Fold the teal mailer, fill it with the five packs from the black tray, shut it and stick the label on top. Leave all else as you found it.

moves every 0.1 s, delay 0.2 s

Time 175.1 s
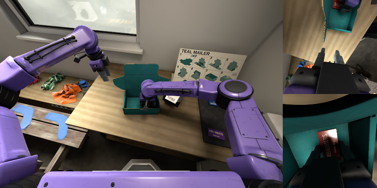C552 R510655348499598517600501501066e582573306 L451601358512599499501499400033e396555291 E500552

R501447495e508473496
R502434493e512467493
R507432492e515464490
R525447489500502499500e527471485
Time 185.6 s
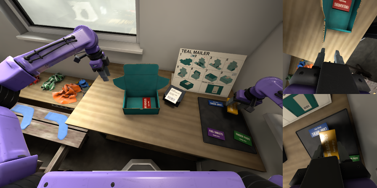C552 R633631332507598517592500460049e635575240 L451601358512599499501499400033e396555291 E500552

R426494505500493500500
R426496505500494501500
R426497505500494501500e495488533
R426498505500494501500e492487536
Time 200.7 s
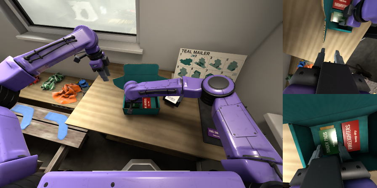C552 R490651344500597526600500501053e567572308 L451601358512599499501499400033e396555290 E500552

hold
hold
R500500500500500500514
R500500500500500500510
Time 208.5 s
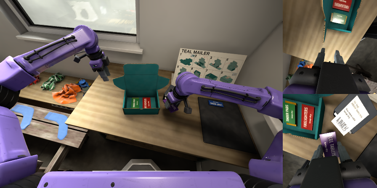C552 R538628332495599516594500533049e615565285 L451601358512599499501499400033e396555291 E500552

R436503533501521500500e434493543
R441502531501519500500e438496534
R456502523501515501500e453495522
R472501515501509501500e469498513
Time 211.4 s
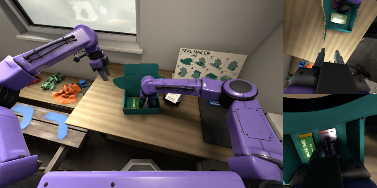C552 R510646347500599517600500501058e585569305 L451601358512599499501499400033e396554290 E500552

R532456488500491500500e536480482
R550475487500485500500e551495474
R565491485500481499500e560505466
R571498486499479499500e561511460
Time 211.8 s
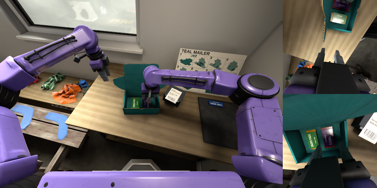C552 R516628345498598518600500506058e595562300 L452601358513599499501499400033e396555291 E500552

R573500488499479499500e558513455
R573500491499479500503e553513451
R573500496500479500500e546512450
R573500500500478500503e539511451
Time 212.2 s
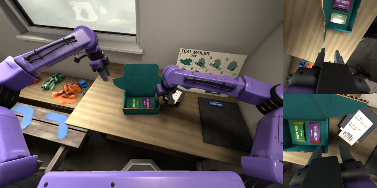C552 R537627341495598517596500528058e614566286 L451601358512599499501499400033e396555291 E500552

R574501504500478499500e531511456
R574501506499479499500e526510458
R574501507500479499500
R573501507500479499504
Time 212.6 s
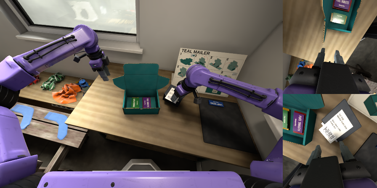C552 R560627341490598515586500551063e626569271 L451601358512599499501499400033e396554291 E500552

R573501507500479499500
R573502507500479499500
R573503507500479500500
R573503507500479500500
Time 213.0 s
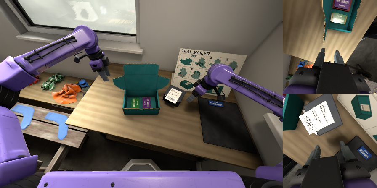C552 R584627343488598513572500569067e631571261 L451601358512599499501499400033e396555291 E500552

R572504507500479500500
R572505507500478499500
R571510507500478499500
R569516507500478499500e497507510 Le500500500
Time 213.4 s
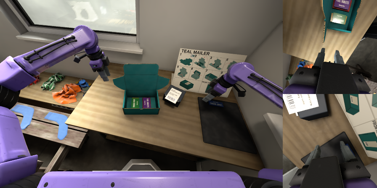C552 R607628346484598509554501584067e632571258 L451601358512599499501499400033e396555291 E500552

R562526506500479499500
R552532505501481499500
R537529504501486499500
R522520503501491499500
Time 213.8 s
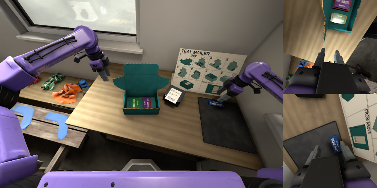C552 R629634348483598505533501595067e630574262 L451601358512599499501499400033e396555291 E500552

R510510502
hold
R501501500
hold
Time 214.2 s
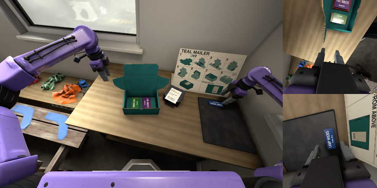C552 R636640349483598504522500597067e629575265 L451601358512599499501499400033e396555291 E500552

hold
R496521501
R493540502
R491548501
R493539502
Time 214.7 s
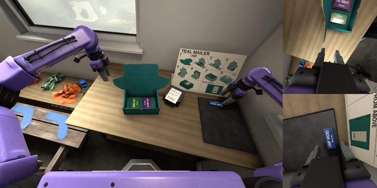C552 R636643349483599504522500597067e629576266 L451601358512599499501499400033e396555291 E500552

R496523500
R498510500
hold
hold
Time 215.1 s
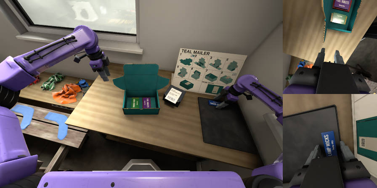C552 R634654349483598504522500597067e628578267 L451601358512599499501499400033e396555290 E500552

hold
R500500500500500500466
hold
hold
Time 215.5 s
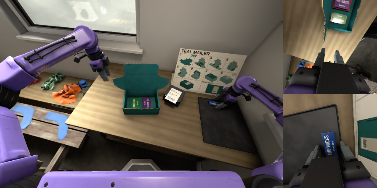C552 R634655349483599504522500597062e628579267 L451601358512599499501499400033e396555291 E500552

hold
R500499500
R501496500
R502489500
R504471499
R503452497500501500500
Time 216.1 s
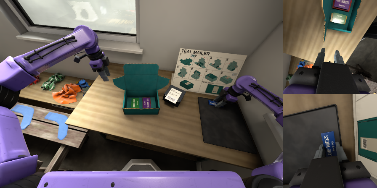C552 R634655349483599504522500597039e628578267 L451601358512599499501499400033e396555291 E500552

R492441496500506500500
R475441494500511500500
R456451494499515501500e508490481
R442463493499517501500e507494484
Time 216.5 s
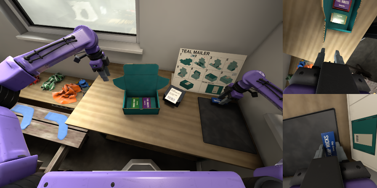C552 R634641349484599505525499597039e630574263 L451601358512599499501499400033e396555291 E500552

R433477493499519501500e504498489
R429486493499519501500
R426492493500519501500
R426495492500519501500
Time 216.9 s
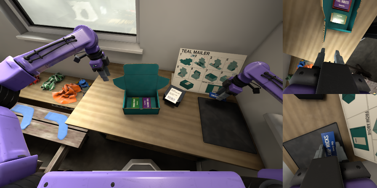C552 R616629346485599508543499590039e632572258 L451601358512599499501499400033e396555291 E500552

R425497492500519501500
R426498492499518501500
R426498492499518501500e492498522
R427499492500518500500e489498526
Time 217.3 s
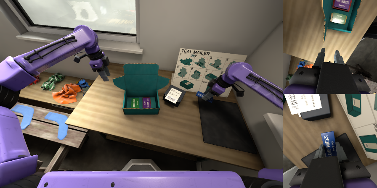C552 R593627344486598511561499579039e631571261 L451601358512599499501499400033e396555291 E500552

R426499492500518500500e486498531
R426500492500518500500
R426499493500518501500
R427500493500519501500
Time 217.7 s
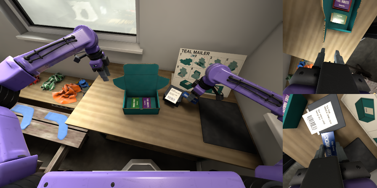C552 R570627342489599513576499565039e627570270 L451601358512599499501499400033e396555291 E500552

R427500496500519501500
R428501499500519500500e459489547
R427501503500518500500e454492547
R427501506501518500500e446491546
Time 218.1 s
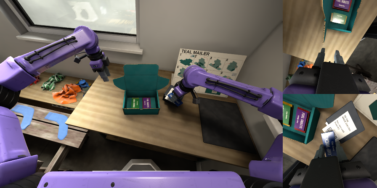C552 R546628340492599515588500548039e617567284 L451601358512599499501499400033e396555291 E500552

R427502508501518501500e443492542
R427502509501519501500e438492538
R428502510500519501500e434492533
R428502510500518501500e430493528
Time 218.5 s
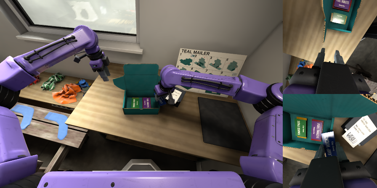C552 R523628341496599516595499530039e599563298 L451601358512599499501499400033e396555290 E500552

R431502510500517501500e430495522
R436502509501516501500e436497515
R452501507501512501500e451499509
R470501504501508501500
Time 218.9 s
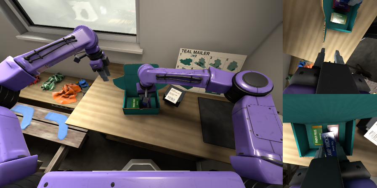C552 R501629344499599516599500510039e576561306 L451601358512599499501499400033e396555290 E500552

R486500503
R496500501
hold
hold
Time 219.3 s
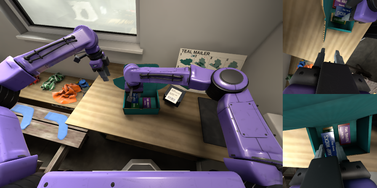C552 R490629346500598517600500501039e568561307 L451601358512599499501499400033e396555291 E500552

hold
R500518502
R500537504e495521503
R500552505e492530504
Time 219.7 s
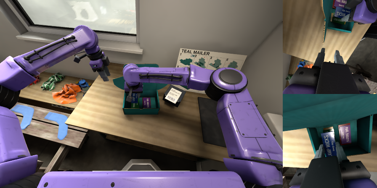C552 R490629346499598517600500501039e568562307 L451601358512599499501499400033e396555291 E500552

R499553506e492530503
R500543504e495525502
R500531503
hold
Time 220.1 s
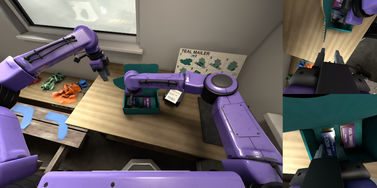C552 R490644347500599517600500501039e566570308 L451601358512599499501499400033e396555290 E500552

hold
R500502500
hold
hold
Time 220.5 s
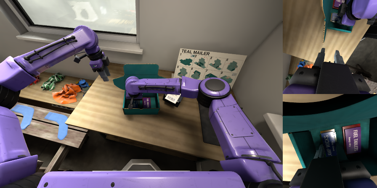C552 R490650348499598517600500501039e565573308 L451601358512599499501499400033e396555291 E500552

hold
R500500500500500500514
R500500500500500500510
hold
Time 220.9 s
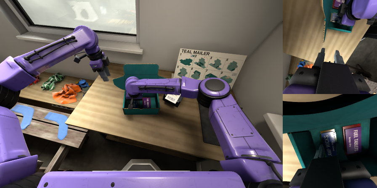C552 R490650348499598517600500501052e565573308 L451601358512599499501499400033e396555291 E500552

hold
hold
hold
hold
hold
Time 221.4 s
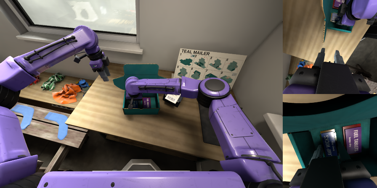C552 R490650348499598517600500501049e565573308 L451601358512599499501499400033e396555291 E500552

R501496499
R501489499
R501475498
R500457496e505477499
R502444494500499500500e508471498
R507439494500496499500e514471496
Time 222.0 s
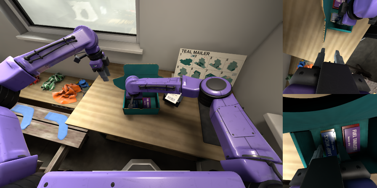C552 R490646348499598517600500501049e566569308 L451601358512599499501499400033e396555290 E500552

R516447495499491499496
R527460497498484499500
R537471499497479499500
R542478500497476499500e543498490
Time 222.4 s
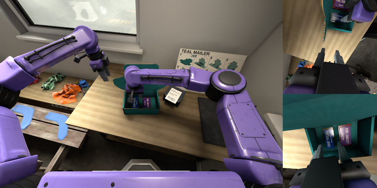C552 R493628346499598517600500506045e573561307 L451601358513599499501499400033e396555291 E500552

R544480500497475498495e542502489
R544481500497475498500e540505488
R545481500497475498500
R545482500497475499500
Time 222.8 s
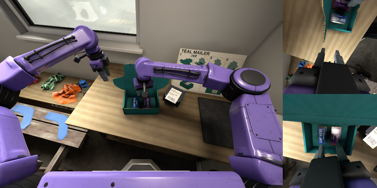C552 R505620346496599514595500531040e586561304 L451601358512599499501499400033e396555291 E500552

R545481501497475499495
R544482501498475498500e531503484
R541482504498475498500 L509499507
R537483507498475498500 L525499520
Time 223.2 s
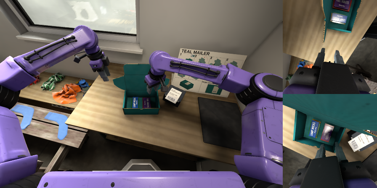C552 R520614346494599510583500556035e597561299 L451601358512599499501499400033e396555291 E500552

R531484512498475499500 L532500525
R525487515499475500500 L526501521
R519489517499475501500e502507500 L514501511
R513490517500475501500 L504500503501500500500
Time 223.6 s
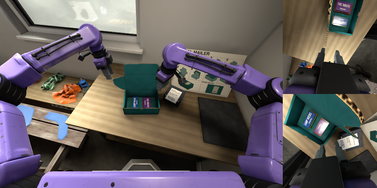C552 R530609348493600507567500574035e602562296 L457600362512599499501499400033e402554295 E500552

R509489518500475501500
R508490520501475500500
R509491522501475501500
R510491523501475501500
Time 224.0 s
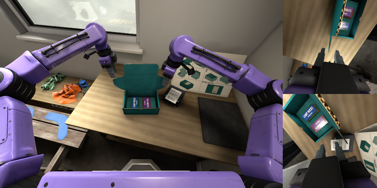C552 R536605354490599504541501591035e602564297 L460601365512599499501499400033e406554297 E500552

R509491522501476501500e488505508
R508491520501477501500e488506508
R506492516501481501500 Le499503500
R505495512500487500500
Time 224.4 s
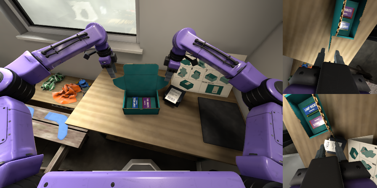C552 R538602361488599501515501599035e598565299 L460601365512599499501499400033e405554297 E500552

R503497507500492500500
hold
hold
hold
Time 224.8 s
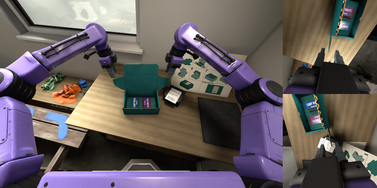C552 R540601365488599499500501600035e596566300 L460601365512599499501499400033e405555297 E500552

hold
hold
R498512500 L501512500
R497525500 L502523499500499500500
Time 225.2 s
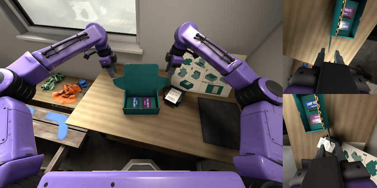C552 R540601365488599499499500600035e595566300 L460601365512599499501499400033e405555297 E500552

R495536500 L503534499
R495537501 L503536500
R496527500 L503527500
hold
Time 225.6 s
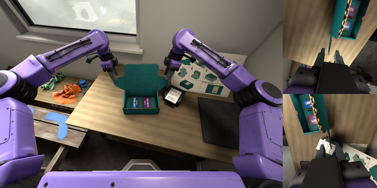C552 R539609365488599499499501600035e596570300 L461609365512599499502499400033e405558297 E500552

hold
hold
hold
hold
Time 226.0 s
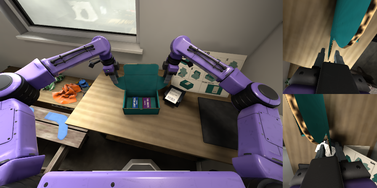C552 R538613365488599499499500600035e596571300 L461613365512599499502499400033e405559298 E500552

R500500501500500500466 L500500500500500500467
hold
R500500500
hold
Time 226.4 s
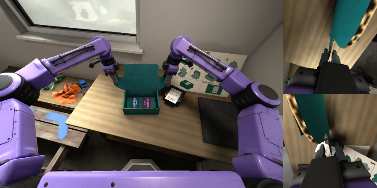C552 R538613365488599499499500600005e596571300 L461613365512599500502499400002e405559297 E500552

R500500498500504500500 L500500498500496500500
R500500494500511500500e506501497 L501500494500488500500e495501498
R499500491500519500500e509500495 L501500491500481500500
R499500489500523500500 L502500489500477500500
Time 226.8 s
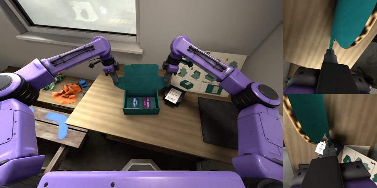C552 R538613365488599500502501600002e597571300 L461613364512599500506500400002e404559297 E500552

R498500489500525500500 L502500489499476500500
R497500489500525500500 L503500489499475500500
R496500489500525500500 L504500490499475500500
R495500490499525500500e507494495 L505500490499475500500
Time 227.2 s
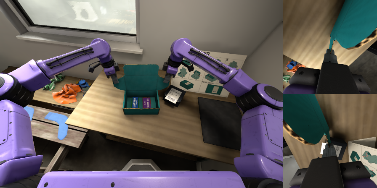C552 R538613362488599504528500596002e600570298 L462613361512599504531500405002e401557295 E500552

R495500490499525500500e504495497 L505500490499475500500e499491497
R494500490499525500500e503495498 L506500490499475500500e500491497
R493500491500525500500e502494498 L507500490499475500500e501491497
R493500491500525500500e501493499 L507500491499475500500e502491498
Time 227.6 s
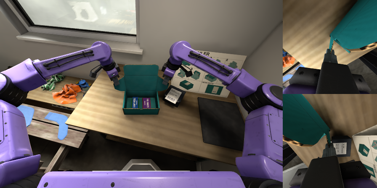C552 R536613358490599506553500585002e602568297 L463613358510599507556500417002e400554293 E500552

R492500492500525500500 L508500491499475500500e504490499
R492500492500524500500 L508500492499475500500e505490500
R491500492500525500500 L509500493499475500500e507490501
R490500493499525500500 L509500493499476500500e508489501
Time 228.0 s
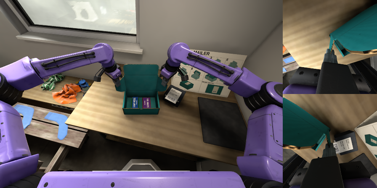C552 R534613356492599509575500566002e602566296 L466613355508599510577500436002e401551293 E500552

R490500494500525500500 L510500494499476500500e510489502
R490500495500524500500 L510500495499476500500e511489502
R489500496500524500500 L510500495499475500500e512489503
R489500496500524500500 L511500496499475500500e513489503
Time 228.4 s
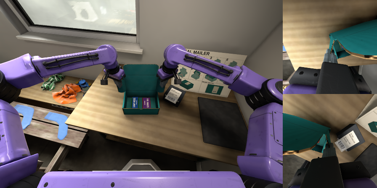C552 R531613354495599511590500543002e601563297 L469613353505599511591500459002e403547293 E500552

R488500497500525500500 L511500497499475500500e514489503
R488500498500525500500 L511500498499476500500e515489503
R489501498501523500500 L510500497500477500500e514490502
R490501497503521501500 L509501497502480500500
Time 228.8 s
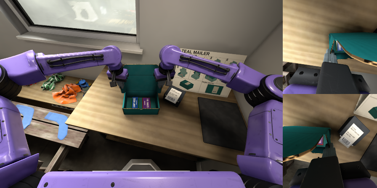C552 R528613353498599512599500517002e597559298 L472613352502599512599500486002e407544294 E500552

R492504494507516501500 L507504494506484500500
R495506491511510501500 L504506490511491500500
R498509488515504500500 L502509487515496500500
R499510486517501500500 L501510485517499500500
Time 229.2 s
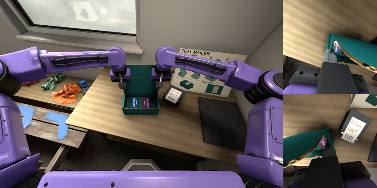C552 R525614351500598518600500496002e597557298 L475614351499598518600500506002e409540293 E500552

R500512486518500500500e517506491 L500511486518500500500e488494490
R500513486519499500500 L500512486518500500500e491496492
R500513487519499500500 L500513487518500500500e494497495
R500514487518500500500 L500513487517500500500e498497497
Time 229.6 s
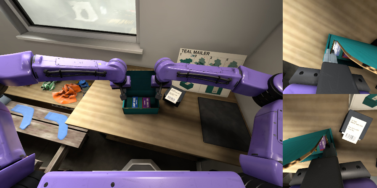C552 R525617347500593538600501495002e602558295 L475617347499592538600499506002e406538289 E500552

R500515488518500500500 L500514488517500500500e501498499
R500515489518500500500 L500515489517500500500e504500502
R500516490519500500500 L500515490518500500500e506503505
R500516491518500500500 L500516490517500500500
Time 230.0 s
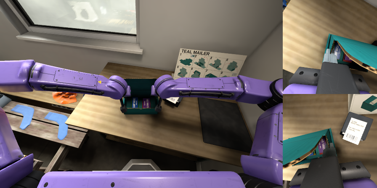C552 R525621344500584554600502496002e605560294 L475621343499584554600498506002e405537289 E500552

R500514492515500500500 L501513492514500500500
R500509495509500500500 L501508495509500500500
L501504497
R500503499501500500500
